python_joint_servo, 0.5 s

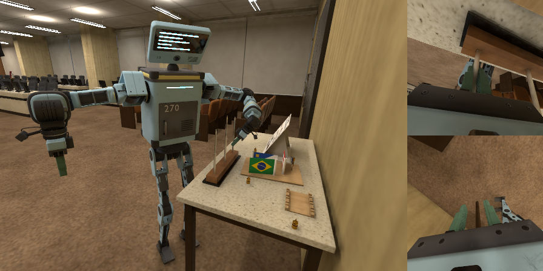R joints 35 85 -25 90 -95 92 90, 356 -599 239, 1 0 -100, -100 -4 -1, 38. L joints 63 80 -87 115 108 -76 -112, 215 344 109, -45 -38 -81, 66 -75 -1, 11. Torso joints 519. Base. Camera 1129 -535 568, -78 54 -31, 56 83 2
right.servo_j([0.606, 1.480, -0.440, 1.577, -1.656, 1.611, 1.578])
right.gripper.move(0.038)
left.servo_j([1.105, 1.396, -1.517, 2.006, 1.877, -1.333, -1.960])
left.gripper.move(0.011)
torso.move(0.519)
base.move(0.000, 0.000, 0.000)

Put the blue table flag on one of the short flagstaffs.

left.servo_j([1.103, 1.395, -1.518, 2.005, 1.876, -1.330, -1.961])
left.gripper.move(0.038)
